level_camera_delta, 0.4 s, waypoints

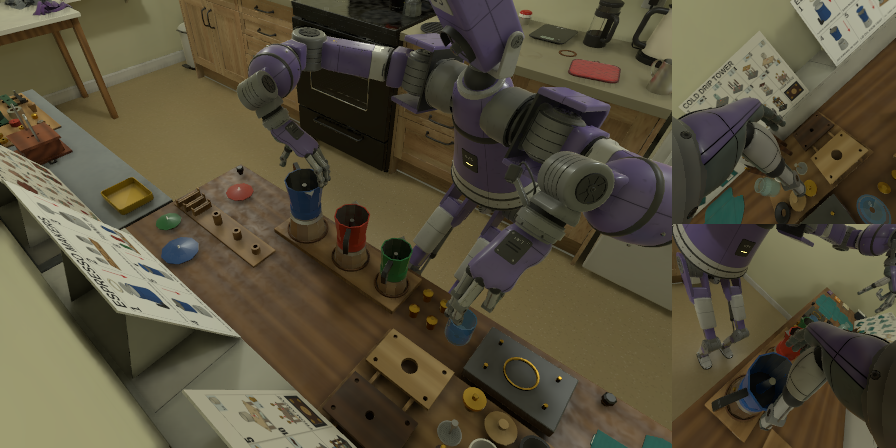R -80 611 822, -2 100 2, 88 3 -47, 96, tips 15 -17 121, 21 110 121, 4 111 123, -13 111 119. L 225 529 379, 0 100 0, 81 0 59, 93, tips 15 7 125, 24 -101 125, 6 -101 125, -10 -40 66. Base. Camera 832, 0 70 72, 100 0 0

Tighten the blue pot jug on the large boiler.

R499536501501477500500t500500500m500500500r500500500 L500500500500500500501t500500500i500500500m500500500r500500500 B500500500
